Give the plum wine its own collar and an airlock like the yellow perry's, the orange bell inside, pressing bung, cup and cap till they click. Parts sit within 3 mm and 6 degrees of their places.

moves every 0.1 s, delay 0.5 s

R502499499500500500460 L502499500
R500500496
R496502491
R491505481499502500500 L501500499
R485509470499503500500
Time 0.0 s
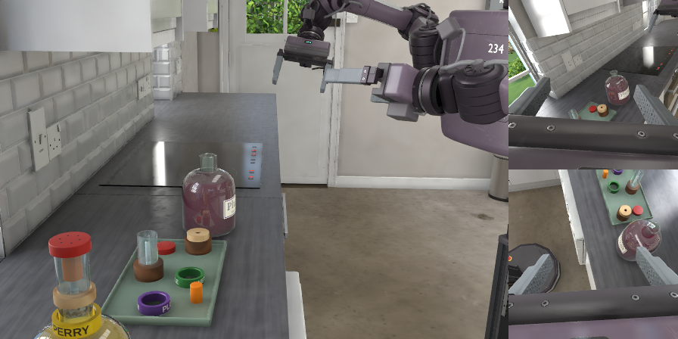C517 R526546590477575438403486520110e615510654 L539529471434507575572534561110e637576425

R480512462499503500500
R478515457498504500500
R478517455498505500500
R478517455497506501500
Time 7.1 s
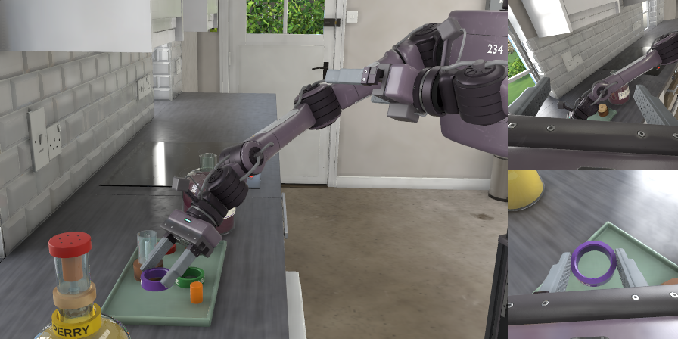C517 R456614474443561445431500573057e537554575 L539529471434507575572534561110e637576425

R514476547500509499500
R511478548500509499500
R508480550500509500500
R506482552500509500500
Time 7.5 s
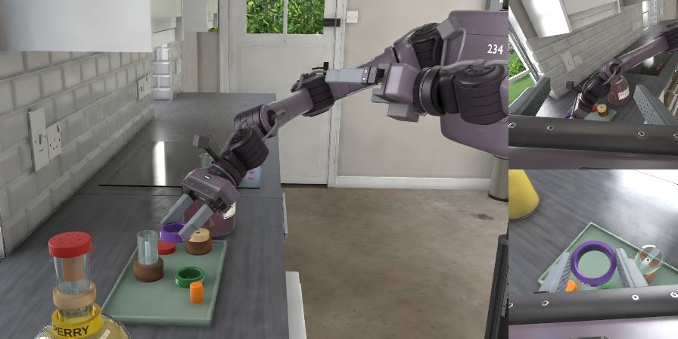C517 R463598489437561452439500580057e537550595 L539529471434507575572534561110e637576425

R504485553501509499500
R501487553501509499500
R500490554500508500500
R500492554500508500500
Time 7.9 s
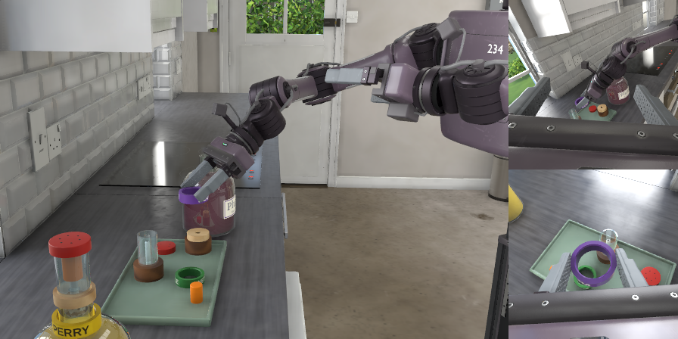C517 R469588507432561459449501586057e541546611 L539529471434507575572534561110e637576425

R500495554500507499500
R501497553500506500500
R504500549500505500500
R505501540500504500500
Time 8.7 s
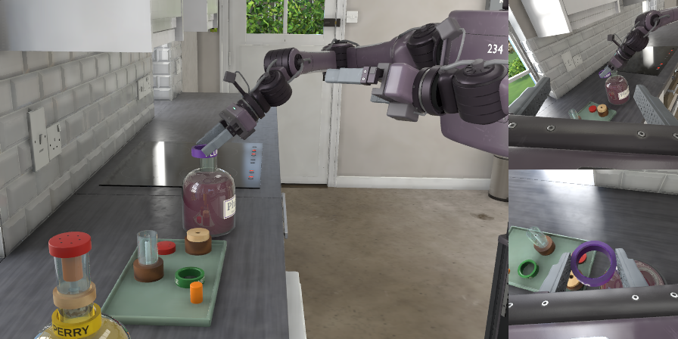C517 R469577556424562478473501596057e560532639 L539529471434507575572534560110e637576425

hold
hold
hold
hold
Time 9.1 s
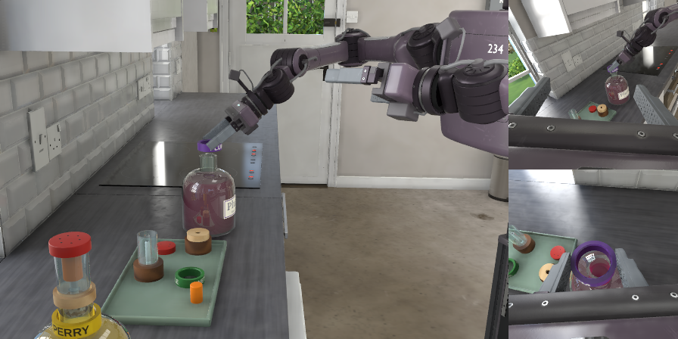C517 R471578571424562481477501597057e569526646 L539529471434507575572534560110e637576425

hold
R501500499
R501500498
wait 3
R499501499
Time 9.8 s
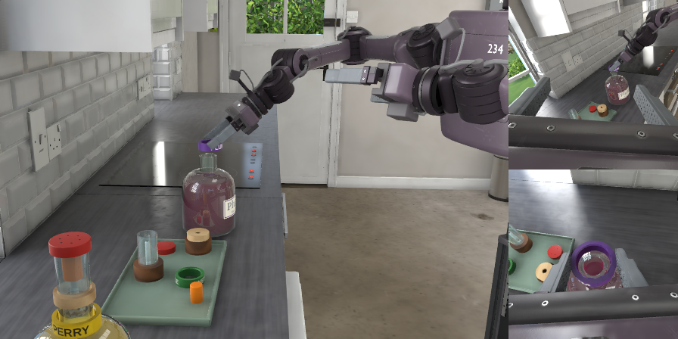C517 R471578572424562481477501597057e570525646 L539529471434507575572534561110e637576425

R497505499
R498509499
R500511499
R502513500500500501500
R502515500
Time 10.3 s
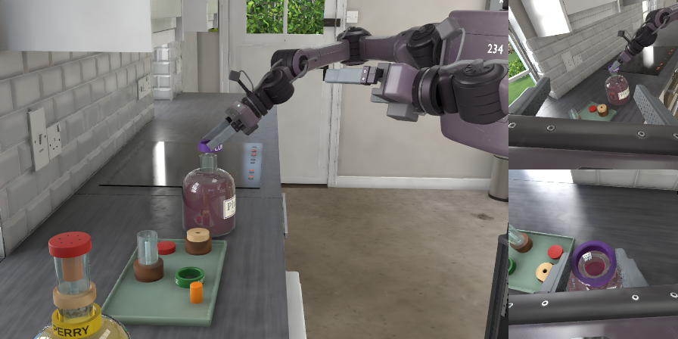C517 R471579572424562481477501597057e570525646 L539529471434507575572534561110e637576425

R502516500
R501515500
R501511500
R501506499
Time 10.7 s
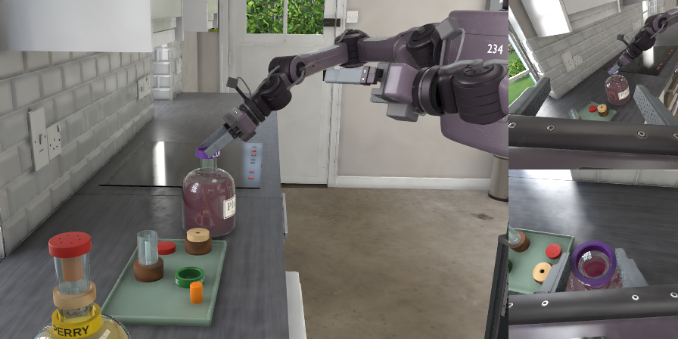C517 R470583571424562481477501597057e568527646 L539529471434507575572534561110e637576425

R502502499
R502500500
hold
hold
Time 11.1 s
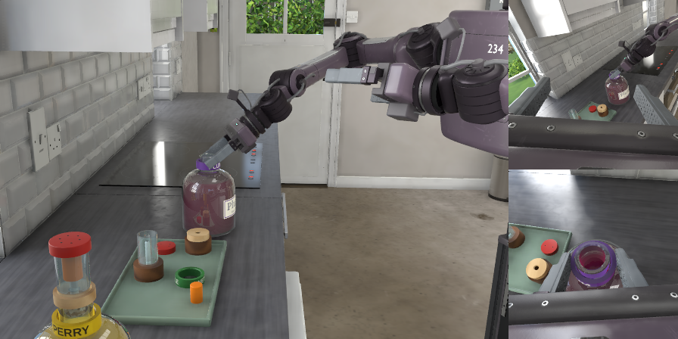C517 R470591572423561482477500597057e568528645 L539529471434507575572534561110e637576425

R501499500500500500514
R501498500
hold
hold
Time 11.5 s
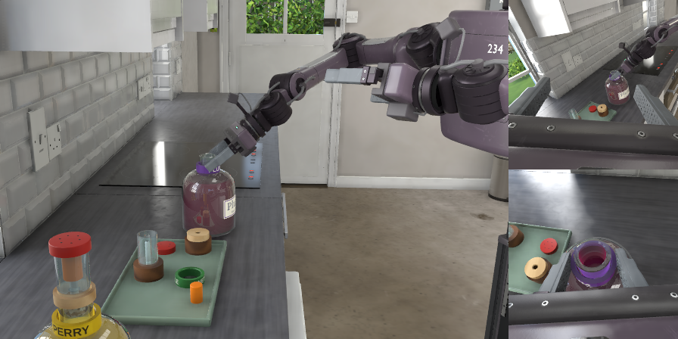C517 R470592571423561481477501597057e568529645 L539529471434507575572534561110e637576425

hold
hold
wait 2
R506494501
R511488501
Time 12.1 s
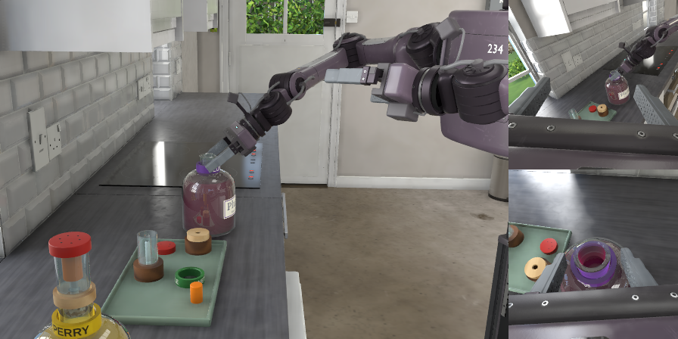C517 R470592572423561481477501597071e568529645 L539529471434507575572534561110e637576425

R517481501500501500500
R522477499501502500492
R523479491500503500500
R521485482500504501500
R516494473500505501500
R511503465500505500500
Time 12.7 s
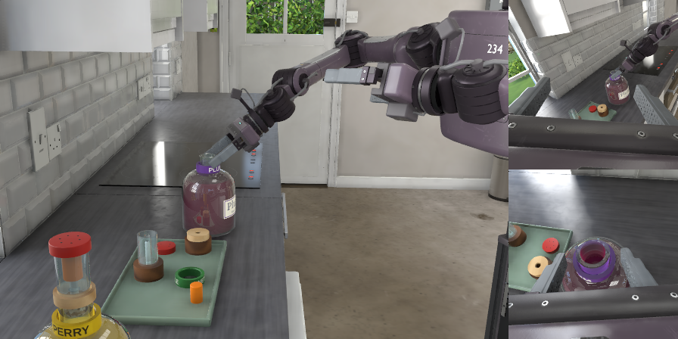C517 R473588572423561482477501597071e569527646 L539529471434507575572534561110e637576425

R506512460501506500500e460535469
R501518459501507501500e460536461
R497525459500507502500
R494530462500507501500
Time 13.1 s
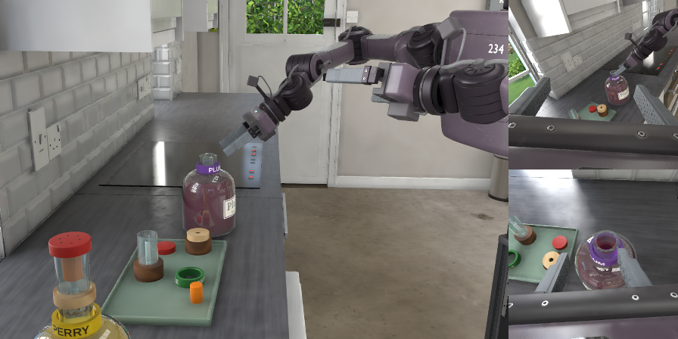C517 R482581567422561486482500598063e571524647 L539529471434507575572534560110e637576425

R490533469500507501500
R488533476500506501500
R487529485500504501500
R488525492
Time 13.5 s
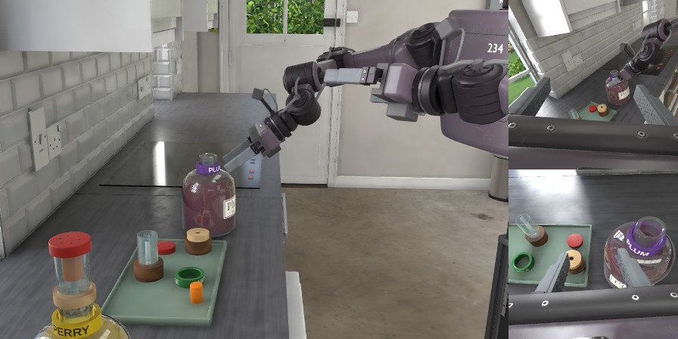C517 R483587549420560493492500600063e556538634 L539529471434507575572534561110e637576425

R490518497499501500500
R494511500
R498504501
R500500501
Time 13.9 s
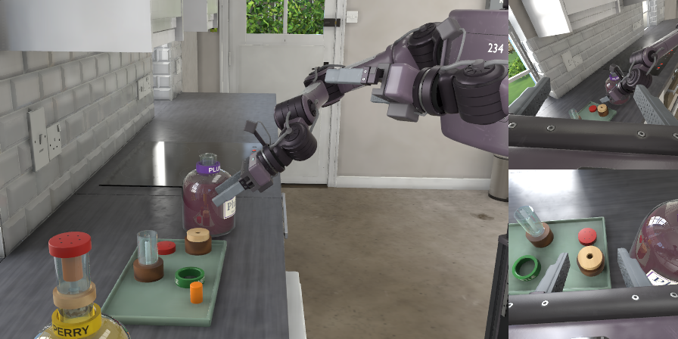C517 R478602536419559502502499600063e547549618 L539529471434507575572534561110e638576425

hold
hold
hold
hold
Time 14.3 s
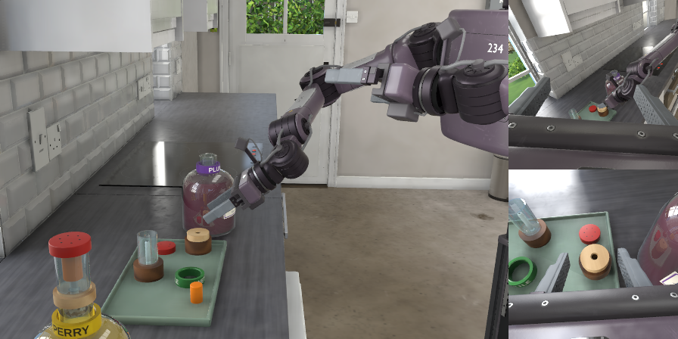C517 R474609535419559503503500600063e544549614 L539529471434507575572534561110e638576425

R501499501
hold
R501499501
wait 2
R498504500
R495509500
R491515500
R488519501500500501500
R489517501
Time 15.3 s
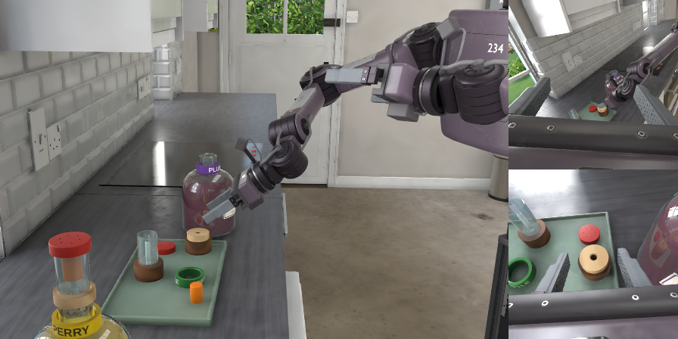C517 R474609535419559502503500600063e544549614 L539529471434507575572534561110e638576425

R493513501
R496508501
R498505500
hold
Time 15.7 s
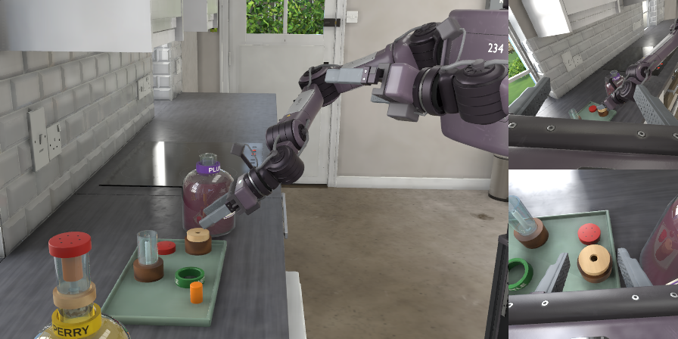C517 R471614535419559503503500600063e543548612 L539529471434507575572534561110e638576425

hold
R501499501
hold
R501499501500499500473
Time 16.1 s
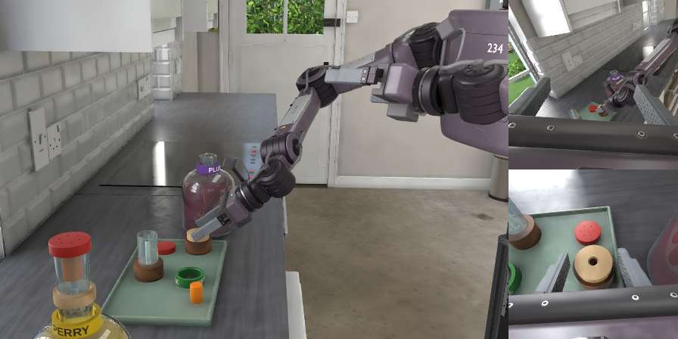C517 R467620535419559503503500600063e541548609 L539529471434507575572534561110e638576425

hold
hold
hold
hold
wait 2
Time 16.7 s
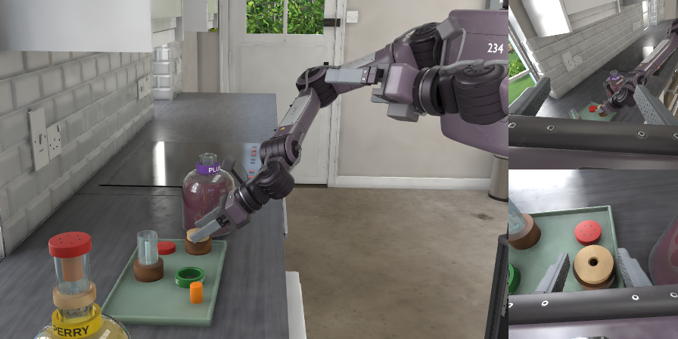C517 R467621535419559502503500600063e541548609 L539529471434507575572534561110e638576425

hold
R501499500
R501494500
R501487500
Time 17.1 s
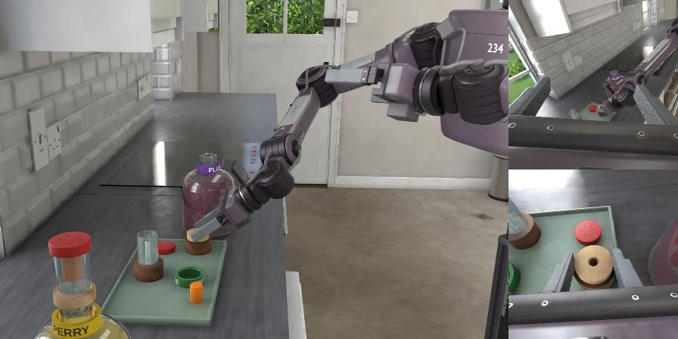C517 R467621535419559502502500600048e541548609 L539529471434507575572534561110e638576425

R501480501
R501473501500499500500
R501464503500497500500
R502456507500496500500
R502454512500495500500
R502455518500493500500
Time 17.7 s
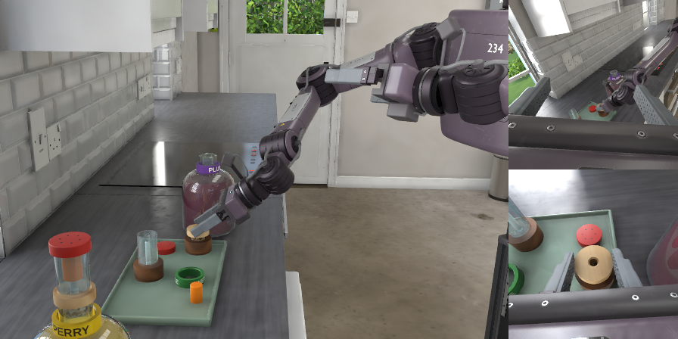C517 R467617535419559502502500600048e541548610 L539529471434507575572534561110e638576425

R503457524500493500500
R503461529500493500500
R503467534500493500500
R504472538500493500500
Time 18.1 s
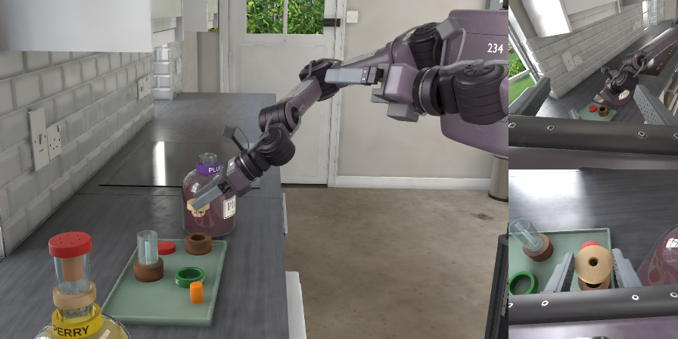C517 R467600537419559498497500600048e543545616 L539529471434507575572534561110e638576425

R505480540500494501500
R504487539500495501500
R503494531500496500500
R503499523
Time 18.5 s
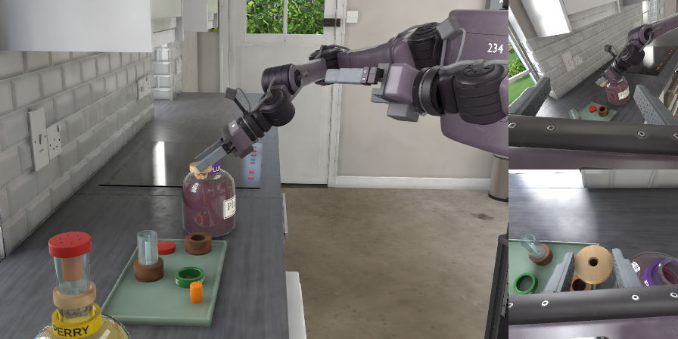C517 R468583548420559489486500599048e550537628 L539529471434507575572534561110e638576425

R502502514
R502502508
R502501504
hold
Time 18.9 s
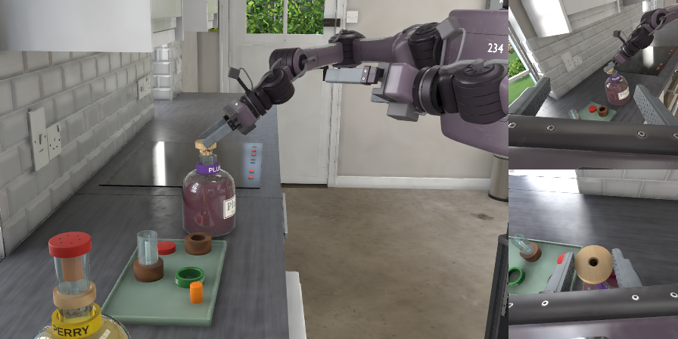C517 R469575565421558482478500597048e564527642 L539529471434507575572534560110e638576425

hold
R501499500
hold
R501500500
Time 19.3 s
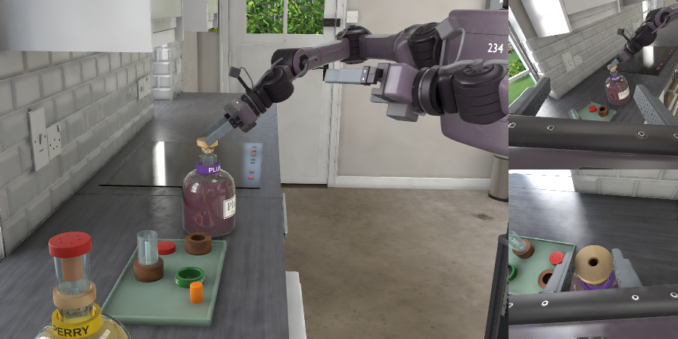C517 R469576571421558481477500597048e569524646 L539529471434507575572534561110e637576425

R501502500
R502505500
R502508500
R501510500
R501513500
R501514500
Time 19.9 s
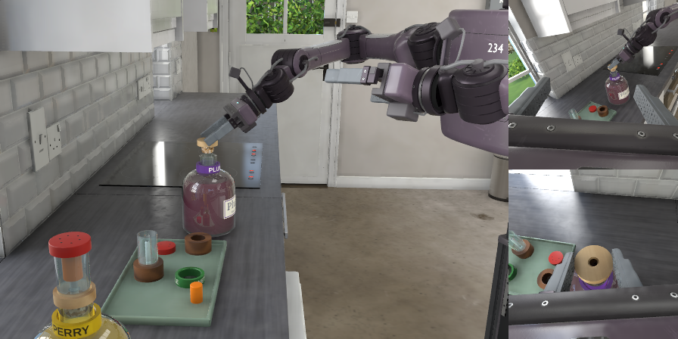C517 R469576571421558481477500597048e570524646 L539529471434507575572534561110e637576425

R501514500
R502516500
R502519500
R501520500
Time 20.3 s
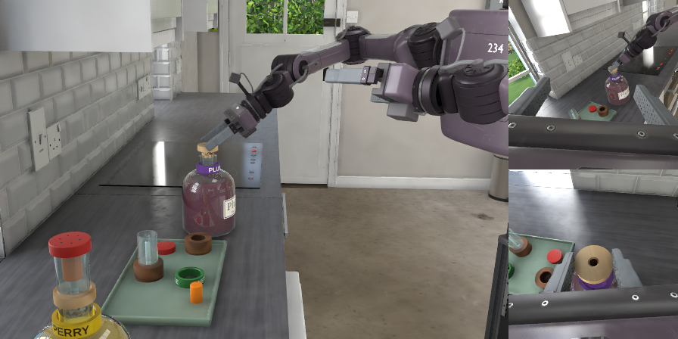C517 R469579572421558481477500597048e569524646 L539529471434507575572534561110e637576425

R501519500
hold
hold
R501512500
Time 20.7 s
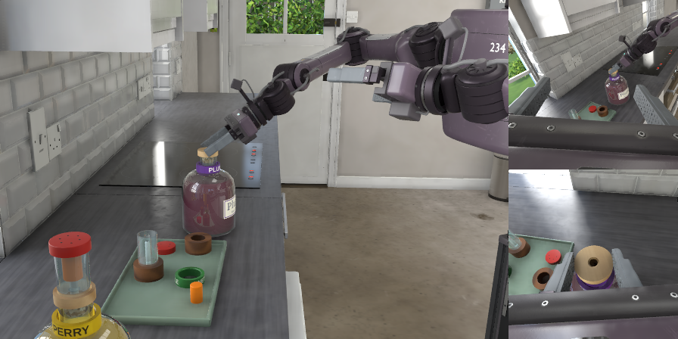C517 R469583571419556481477500597048e569525646 L540529471434507575572534561110e637576425

R501505500
R501501500
R501498500
R501497500
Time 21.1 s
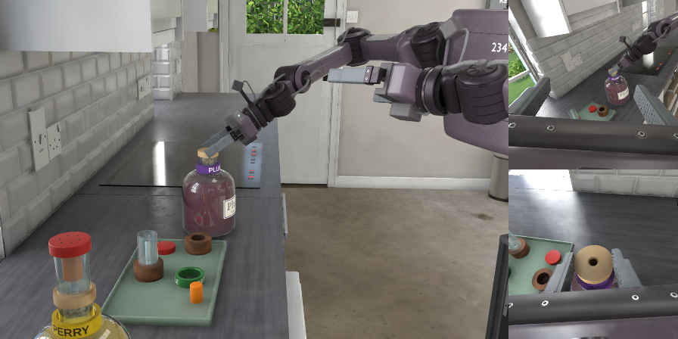C517 R469583571419555481478500597048e569525646 L540529471434507575572534560110e637576425

hold
hold
hold
R501498500499500500515
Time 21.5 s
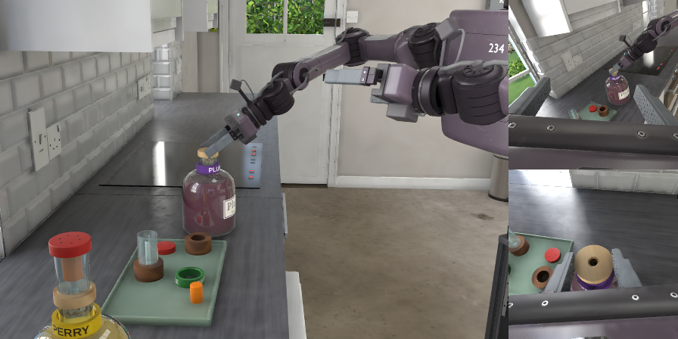C517 R469583571420558482477499597048e569525646 L539529471434507575572534561110e637576425

hold
hold
hold
hold
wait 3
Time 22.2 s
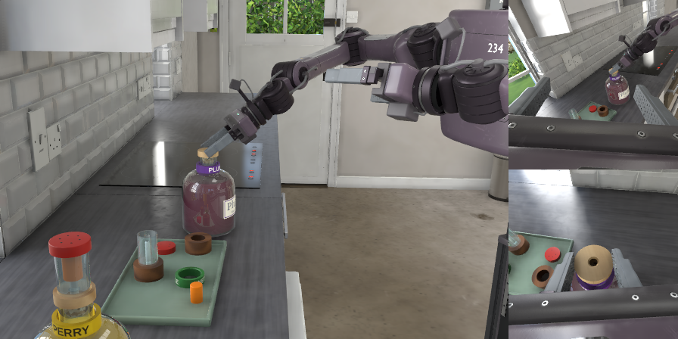C517 R469583571421558482477499597048e569525646 L539529471434507575572534561110e637576425

hold
R502500499
hold
hold
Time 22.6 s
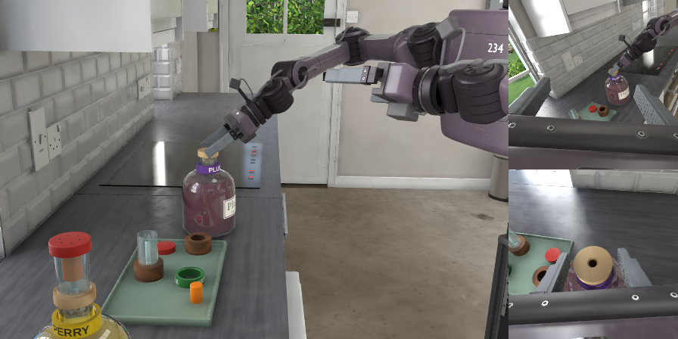C517 R469583572421558481477500597063e569525646 L539529471434507575572534561110e637576425

R502499499
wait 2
R506494501
R511489501
R517481500500499500500
R520477496500498500490
R516480485501497500500
R508487472501496500500
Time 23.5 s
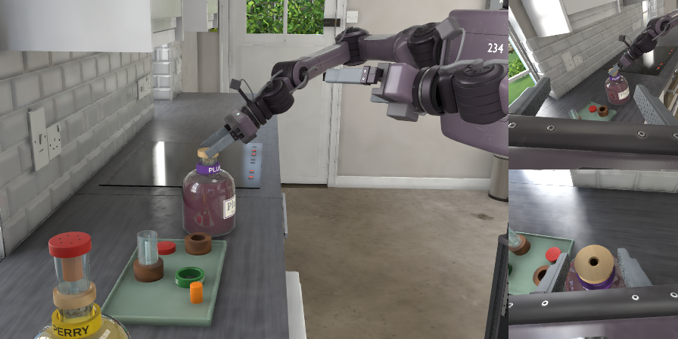C517 R470583571421558481477500597063e569525646 L539529471434507575572534561110e637576425

R498497459500496499500
R491504451500495499500e461520475
R487511449500493499500e462519471
R485514451500493500500e465517469
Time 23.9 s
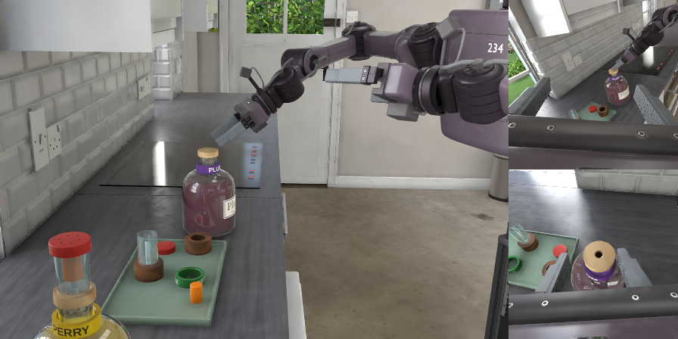C517 R477575570421558480475500597063e574521648 L539529471434507575572534560110e637576425

R485518453501493500500
R484519454501493500500
R482523456500493499500
R481526458500493499500
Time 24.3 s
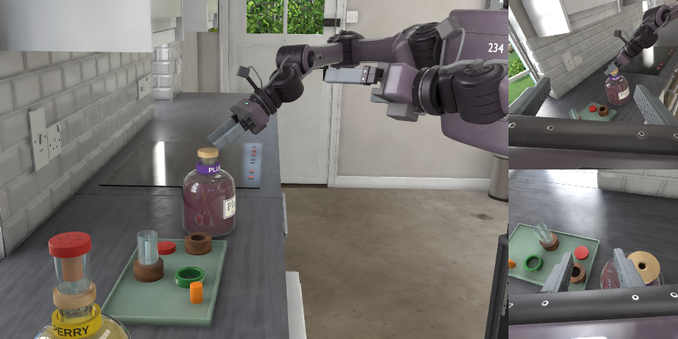C517 R475574551424559474468500595053e562527642 L539529471434507575572534561110e637576425

R481528461500494500500
R481528464500495500500
R484524471500496500500
R488519479499497500500
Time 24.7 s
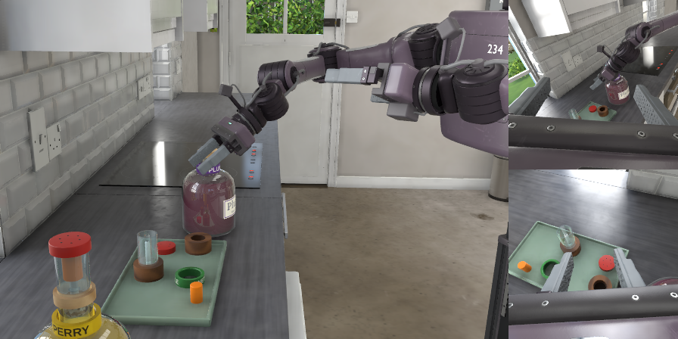C517 R467583530428560467458499591053e548535627 L539529471434507575572534561110e637576425

R492513488
R496509494
R498504498
R500501500
